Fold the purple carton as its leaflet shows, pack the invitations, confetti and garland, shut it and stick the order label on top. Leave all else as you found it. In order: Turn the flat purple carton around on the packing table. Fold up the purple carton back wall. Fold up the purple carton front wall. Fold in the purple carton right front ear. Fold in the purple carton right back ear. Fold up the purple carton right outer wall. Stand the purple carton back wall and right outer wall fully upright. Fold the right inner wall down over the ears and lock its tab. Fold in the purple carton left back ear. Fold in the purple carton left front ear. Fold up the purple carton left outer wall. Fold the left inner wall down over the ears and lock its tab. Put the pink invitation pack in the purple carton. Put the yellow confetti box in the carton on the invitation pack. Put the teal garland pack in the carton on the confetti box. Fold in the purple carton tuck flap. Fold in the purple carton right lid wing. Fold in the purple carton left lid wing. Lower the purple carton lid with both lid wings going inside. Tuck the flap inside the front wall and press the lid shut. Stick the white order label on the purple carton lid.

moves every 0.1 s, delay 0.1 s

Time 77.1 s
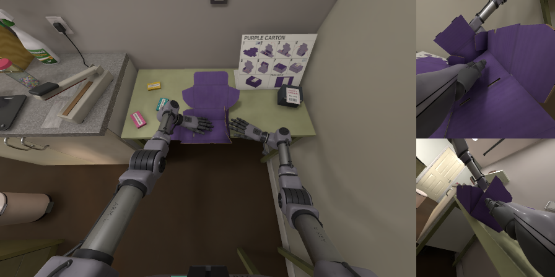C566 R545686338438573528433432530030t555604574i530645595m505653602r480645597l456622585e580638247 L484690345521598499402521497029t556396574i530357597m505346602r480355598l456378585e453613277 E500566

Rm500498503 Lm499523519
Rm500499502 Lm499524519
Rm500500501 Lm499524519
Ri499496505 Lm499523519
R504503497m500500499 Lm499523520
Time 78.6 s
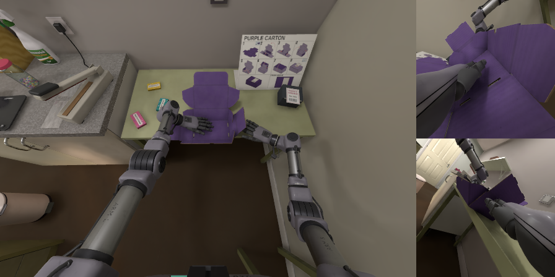C566 R561687334453582531428443540032t555604574i531648590m505653602r480645597l456622585e588641235 L484690345521598499402521497029t556396574i530357597m505346602r480355598l456378585e453613277 E500566

R508510491500500493500i498488513 Lm499524520
Ri499493508 Lm499524520
Ri500501500 Lm499525520
Ri500503498 Lm499525520
Ri500504497 L501507496m499525520
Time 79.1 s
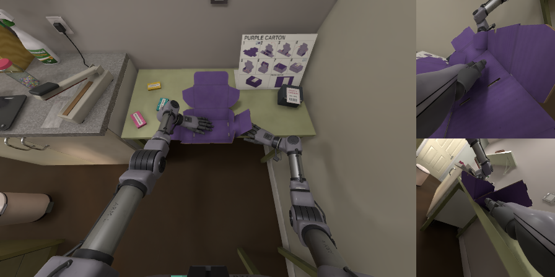C566 R564689332460586532424449541027t555604574i530639601m505653602r480645598l456622585e589642232 L484690345521598499402521497029t556396574i530357597m505346602r480355597l456378585e453613277 E500566

Ri500503497 L503500498m499524520
L505493500m499524519
L505489501m499522517r500499499
R500500500 L503485501m499519514
L500483500m499511508
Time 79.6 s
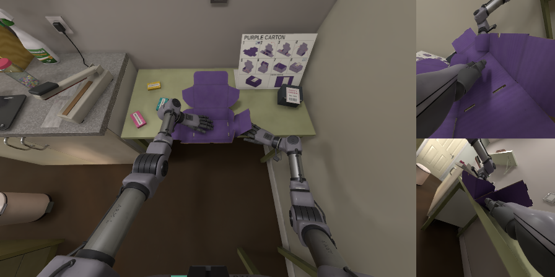C566 R565689332460586532424450541029t555604574i530643597m505653602r480645598l456622585e589642232 L486686346518598498402518497024t556396574i530357597m505357612r480356598l456378585e455616274 E500566

L493479497499498504500m499504503
L483475493499495505500m499493495
L475472488500493506500m500481485
L471472486500492506500m500483486
L470472486500492505500m500487488
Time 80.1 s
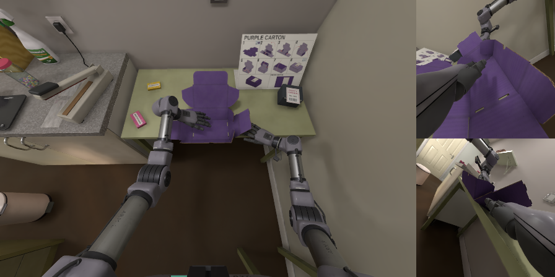C566 R565689332460586532424450541029t555604574i530643597m505653602r480645598l456622585e589642232 L480674344511599498401511491023t556396574i530357597m505359614r480355598l456378585e455626266 E500566

L471471487500492505500
L471471487500492505500
L471471486499492505500
L477477489499494504500
L487487495
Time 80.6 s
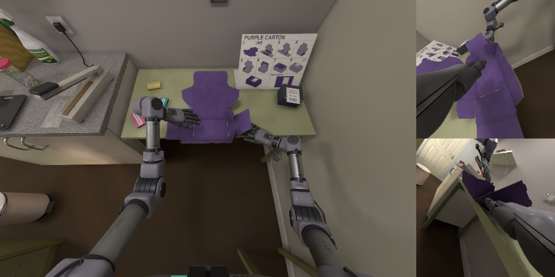C566 R565689332460586532424450541029t555604574i530643597m505653602r480645598l456622585e589642232 L465660337502600500403502476029t556396574i530357597m505347602r480355598l456378585e449634258 E500566

L497497499500499501500
L500501500
hold
Lt502501501i500501502
Lt517516510i499507509m500505505r500502502
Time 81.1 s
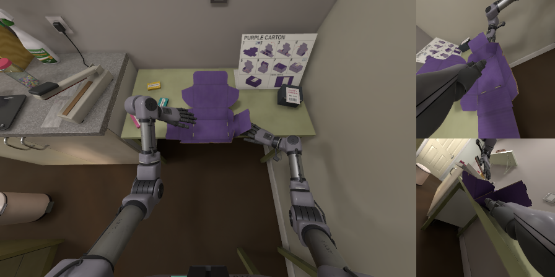C566 R565690332460586532424450541029t555604574i530643597m505653602r480645598l456622585e589642232 L461656335500600500404500473029t556396574i530357597m505347602r480355598l456378585e447635257 E500566

Lt522543528i497521520m500517514r501510509l501502503
Lt504572543i496531523m500532519r502518515l502508509
Lt462588541i497524515m500533515r502524517l504516515
Lt440576523i498515508m500529509r503527514l504517514
Lt456545506i499508504
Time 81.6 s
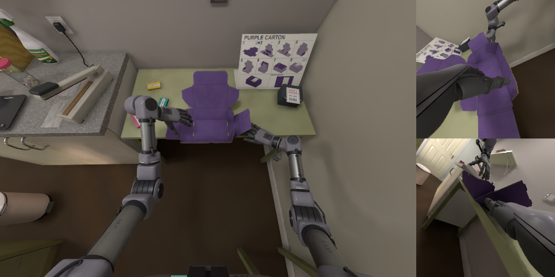C566 R564690332460586532424450541029t555604574i530643597m505653602r480645598l456622585e589642232 L461656335500600500404500473068t565465618i527386621m505377622r482373613l458386594e447635257 E500566

Lt476521497r501511504
Lt491508497m500502500
Lt495503499l500501501
hold
hold
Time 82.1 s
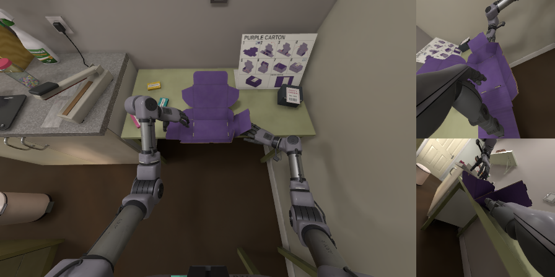C566 R564690332460586532424450541029t555604574i530643597m505653602r480645598l456622585e589642232 L461656335500600500404500473096t516512623i526394624m505394625r484393621l460398603e447635257 E500566

hold
L498499505496494497500t499498501i499506501m500503500r500503500l500501501
L497498511492488495500t499494501i499509501m500506500r501507500l501504502
L495497514490485494500t500492501i499511501m500509500r501510500l501506503
L495497514490485494500t500490501i499510500m500511500r501510500l501507503
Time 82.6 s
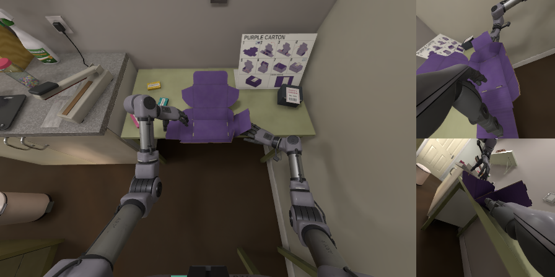C566 R565690332460586532424450541029t555604574i530643597m505653602r480645598l456622585e589642232 L461656337504600495406502466096t515509624i525400625m505396625r484397622l461400604e445633259 E500566

L495498513490485493500t500490500i499510500m500511500r501510500l501507503
L495498512491485493500t500489500i499510500m500511500r501510500l502507503
L495499513491485494500t500489500i499511500m500511500r501511500l502507502
L495499513491485494500t500489500i499511500m500511500r501511500l502509501
L496498512490485494500t500489500i499510500m500511500r501511500l502510500
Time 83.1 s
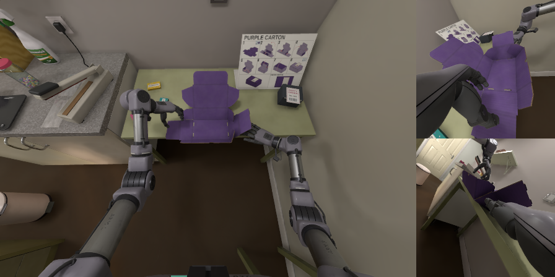C566 R564690332460586532424450541029t555604574i530643597m505653602r480645598l456622585e589642232 L459655343518596480419503442063t515493625i524417626m505414625r486413621l463411609e440629264 E500566

L495498512490485494500t500490500i500505500m500505500r500505500l502509500
L495498512490485493500t500498500i500503500m500505500r500505500l501504500
L495499513491485493500t500497500m500504500r500504500l501505500
L495499512491485494500t500497500i500503500m500501500
L494499512490484494500t501484497i499509498m500503499
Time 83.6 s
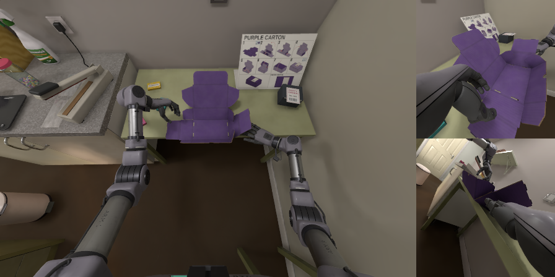C566 R564690332460586532424450541029t555604574i530643597m505653602r480645598l456622585e589642232 L457654349536589471437499422042t515482625i523426625m505425625r487425622l466423609e436624268 E500566

L495498512491485494500t500499500i500500499m500501500
L495499512491485494500i500497500
L495499511491485494500
L495499511490485494500
L495499511490485494500
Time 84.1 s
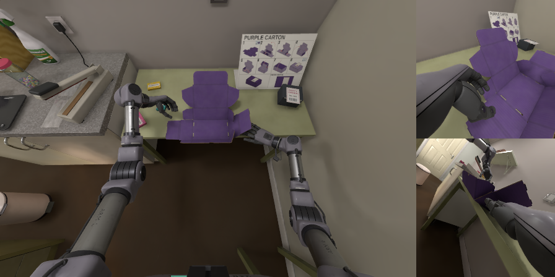C566 R564690332460586532424450541029t555604574i530643597m505653602r480645598l456622585e589642232 L455653355553578468460490409037t515479625i523427625m505427625r487427622l466426609e434621270 E500566

L495499512490485494500
L495500511491485494500
L496501512491485494500
L496504512490485494500
L497507512491485494500
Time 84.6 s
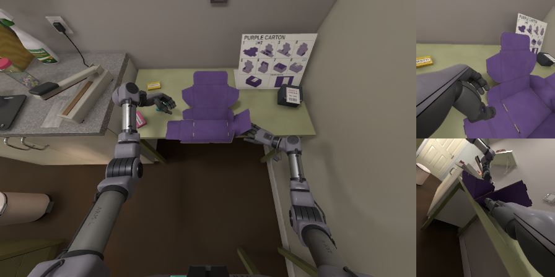C566 R564690332460586532424450541029t555604574i530643597m505653602r480645598l456622585e589642232 L454652361570566472484476404038t515480625i523427625m505427625r487427622l466426609e432618272 E500566

L499517514492486494500
L503529515494489496500
L507541514499488499500
L510543511505487501500
L516532504505491500500
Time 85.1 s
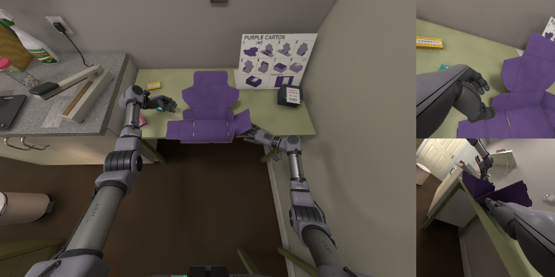C566 R564690332460586532424450541029t555604574i530643597m505653602r480645598l456622585e589642232 L454662369580557482503466406038t515480625i523427625m505427625r487427622l466426609e434613276 E500566

L521513501503496498500
L524502502502499497500
L525501501501501496500l500499500
L526502500501501495500
L525502499501500496500
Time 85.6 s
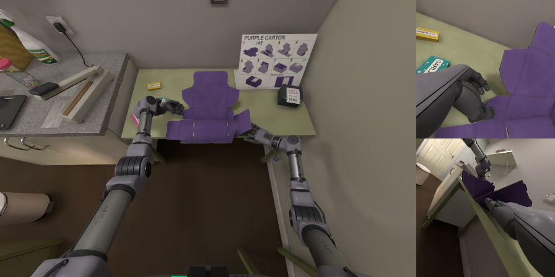C566 R564690332460586532424450541029t555604574i530643597m505653602r480645598l456622585e589642232 L465670371583554491509470405038t515480625i523427625m505427625r487427622l466427609e440618273 E500566

L525502498501500496500
L527503498501500495500l499497500
L525504497500500495500
L524504496499501495500
L517505495499501496500l499496500
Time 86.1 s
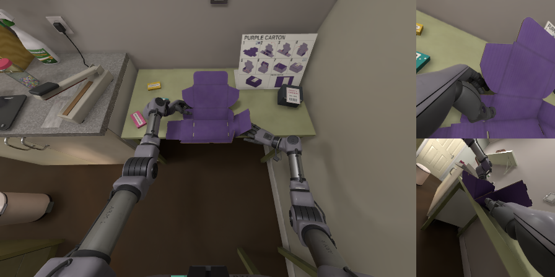C566 R564690332460586532424450541029t555604574i530643597m505653602r480645598l456622585e589642232 L477670371587549493508472404038t515480625i523427625m505427625r487427622l467428609e445620272 E500566

hold
Ll499495500
hold
Lt500497500i500501500m500502500r500502500l500500501
Lt500494500i500504500m500505500r500505500l501505500
hold
